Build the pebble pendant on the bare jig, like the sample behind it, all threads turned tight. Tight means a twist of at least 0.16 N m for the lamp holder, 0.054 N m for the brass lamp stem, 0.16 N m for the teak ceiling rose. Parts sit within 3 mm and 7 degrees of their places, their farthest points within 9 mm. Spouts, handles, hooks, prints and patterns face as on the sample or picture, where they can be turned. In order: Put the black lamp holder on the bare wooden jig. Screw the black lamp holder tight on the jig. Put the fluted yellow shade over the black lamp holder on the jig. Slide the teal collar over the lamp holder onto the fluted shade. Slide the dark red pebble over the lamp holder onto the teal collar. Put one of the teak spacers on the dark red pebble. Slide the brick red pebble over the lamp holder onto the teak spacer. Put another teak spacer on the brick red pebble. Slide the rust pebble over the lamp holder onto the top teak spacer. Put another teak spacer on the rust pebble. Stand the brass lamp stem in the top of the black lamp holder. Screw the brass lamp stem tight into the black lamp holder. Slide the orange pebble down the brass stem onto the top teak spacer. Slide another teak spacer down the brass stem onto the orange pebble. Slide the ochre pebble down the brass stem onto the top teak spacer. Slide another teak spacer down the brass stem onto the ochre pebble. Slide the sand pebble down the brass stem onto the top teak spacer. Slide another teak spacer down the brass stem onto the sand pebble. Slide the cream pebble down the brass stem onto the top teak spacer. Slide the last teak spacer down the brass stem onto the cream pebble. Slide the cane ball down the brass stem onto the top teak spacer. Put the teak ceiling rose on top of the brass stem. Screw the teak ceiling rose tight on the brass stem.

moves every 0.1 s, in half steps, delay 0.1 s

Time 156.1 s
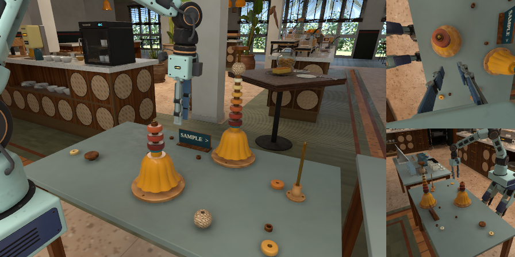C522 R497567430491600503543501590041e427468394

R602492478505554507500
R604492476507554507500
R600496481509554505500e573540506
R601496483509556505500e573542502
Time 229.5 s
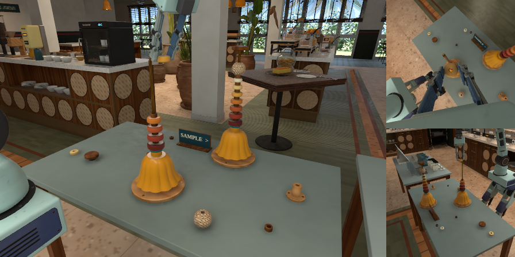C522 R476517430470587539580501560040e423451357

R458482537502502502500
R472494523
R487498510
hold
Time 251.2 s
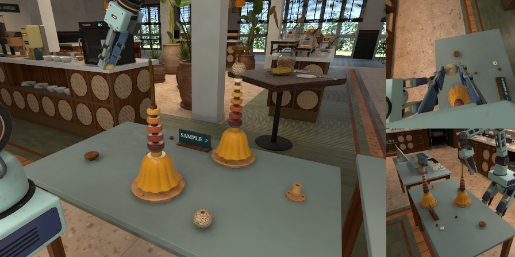C522 R436525456451585519537501593036e422454370

R596444445
R600454442500500500500
R602466442
R589482450
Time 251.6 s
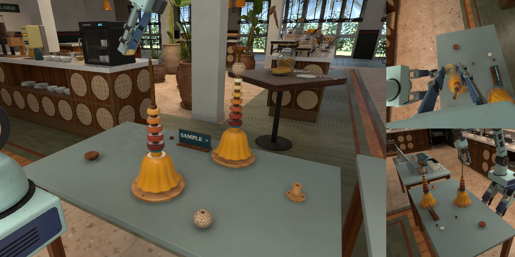C522 R457515444450585519537501593036e428455369

R576496457
R551504472
R532506482
R515504492
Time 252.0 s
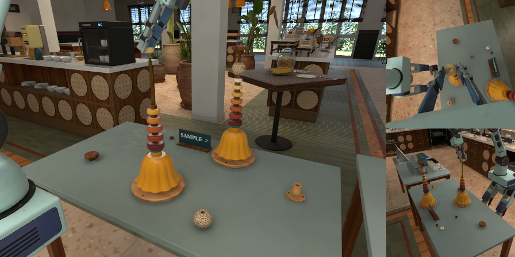C522 R469515437450585519537501593036e433457370

hold
hold
hold
hold
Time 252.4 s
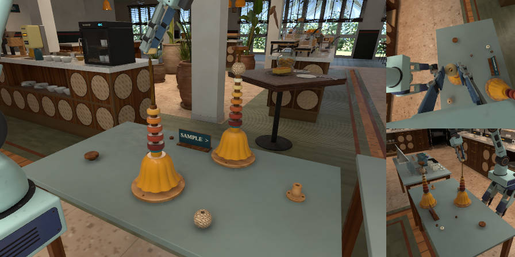C522 R470515437450585519537501593036e434457370

R500508500
R498516500
R498518500
R500516500
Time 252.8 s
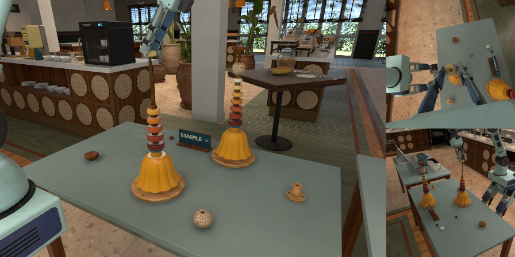C522 R470518437450585519537501593036e434457370

R502514500
R500516500
R500522500
R500534500e495502509
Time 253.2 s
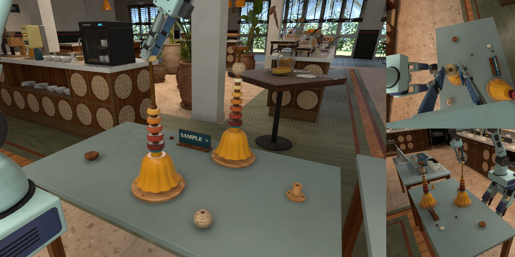C522 R470521436450585519537501593036e434457370

R500556500
R500580500
R502592500
R502594500
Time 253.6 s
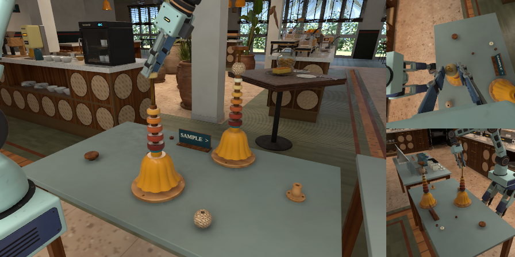C522 R470537436450584519537501593036e435458373

R500586500
R500568500
R500546500
R500528500
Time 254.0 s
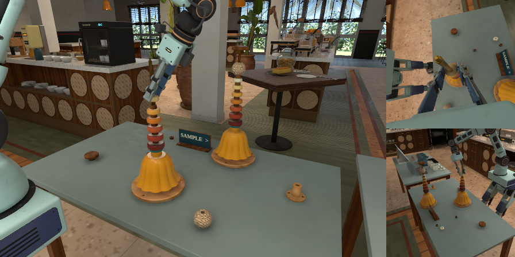C522 R470552436450585519537501593036e437460376

hold
R500502500
hold
hold
R500500500
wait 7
R500500500500500500510
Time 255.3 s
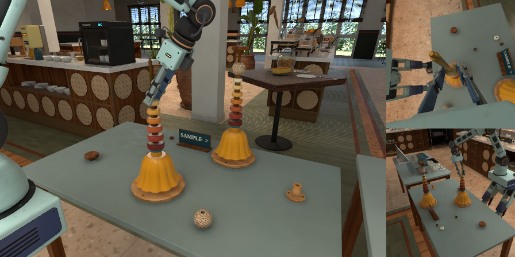C522 R470553436450585519537501593036e437461376

R500500500500500500508
hold
hold
R504498500500500500513
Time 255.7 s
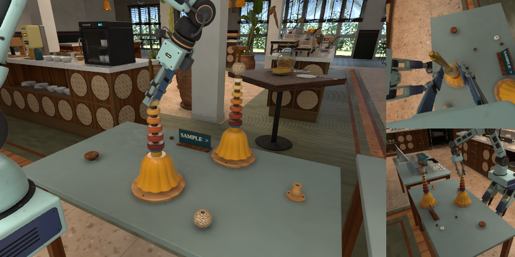C522 R470553436450585519537501593044e438461376

R516496496500498498500
R532494496497494494500
R545504509497486488500
R548522529494480485500
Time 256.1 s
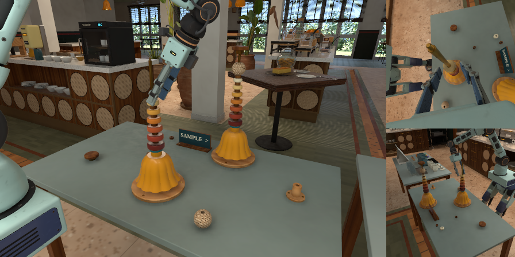C522 R476553436453587515532501595057e440463378

R537550556494474479500
R521574576495470474500
R504586586497470474500
R494592587497472474500
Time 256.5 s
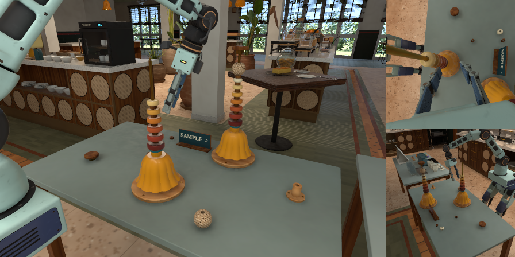C522 R481567451466594503512501599057e443473392

R482596587499474476500
R472596588502476478491e471550566
R465594584503476477500
R457596581504478479486
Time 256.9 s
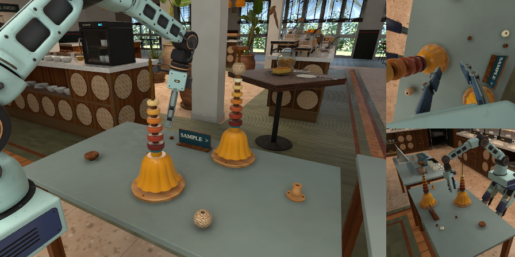C522 R476587469482598497493501600052e439484406

R450594578504480481500
R446592575504482483500
R434592574504484485500
R429588566505486487500
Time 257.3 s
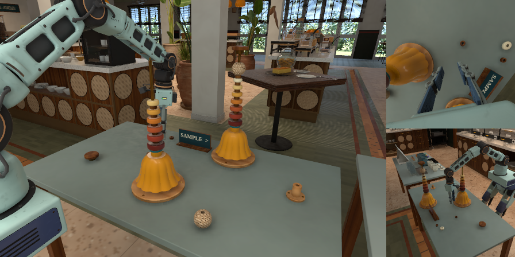C522 R465607485494600497479501598043e432497418

R430574554505490489500e448546536
R438558541503492492500
R455538525
R473522513
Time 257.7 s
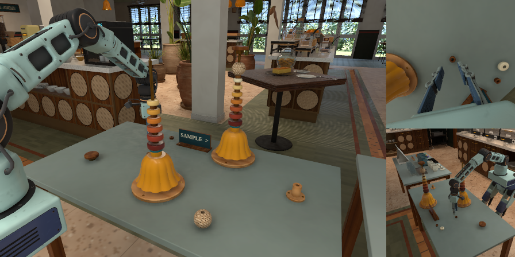C522 R452620494500600498473502596043e423506424

R489510505
hold
R500500500
hold
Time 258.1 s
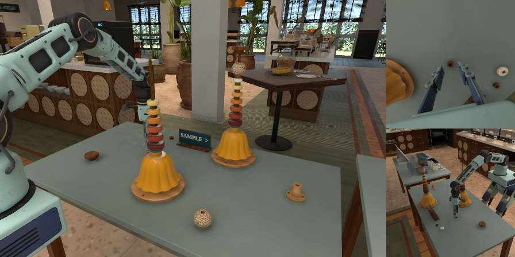C522 R450622494500600499474501596043e423507425

hold
R500502500
R500510500
R500522500
R500534500
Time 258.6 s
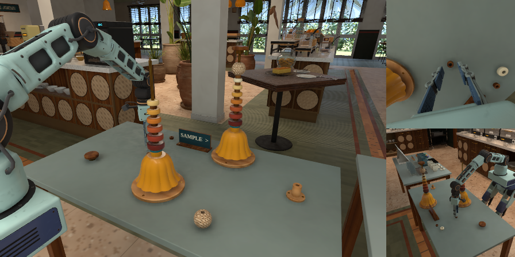C522 R450623494500600499474501596043e423508425

R500538500
R500534500
R500522500
R500510500
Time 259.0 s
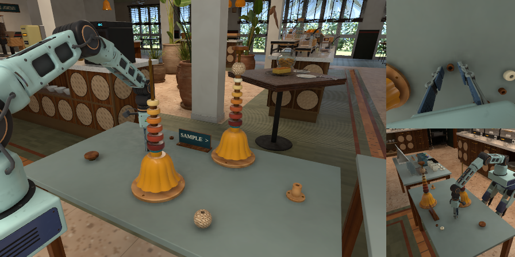C522 R450630494500600499474501596043e424513426

hold
hold
R500500500502500500467
hold
